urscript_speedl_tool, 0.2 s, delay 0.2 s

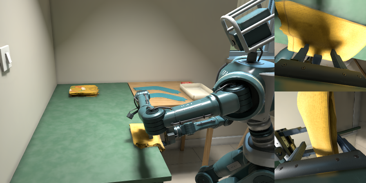R 94 621 1063, -97 18 -18, 18 98 4, 96. L 79 595 1065, 20 98 4, -19 -1 98, 70. Base. Camera 616, 1 33 95, 100 -3 0

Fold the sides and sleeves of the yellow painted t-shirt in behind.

speedl(in_tool([0.001, -0.001, 0.002, 0.00, 0.00, 0.00]), a=5) # right
rq_move(40) # right
speedl(in_tool([0.000, 0.000, 0.000, 0.00, 0.00, 0.00]), a=5) # left
rq_move(94) # left
set_base([0.000, 0.000, 0.00])
